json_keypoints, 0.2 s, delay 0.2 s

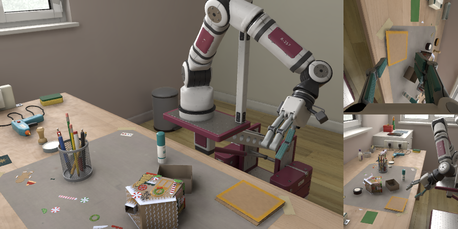R 532 538 123, 71 -1 -71, 71 -1 71, 65. Camera 1240 943 546, -59 -71 -37, -76 65 -4
{"arm": {"points": [447.0, 538.9, 207.9, 501.5, 538.5, 92.9, 561.8, 537.7, 152.9]}}

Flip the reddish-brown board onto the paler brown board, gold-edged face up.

{"done": true}
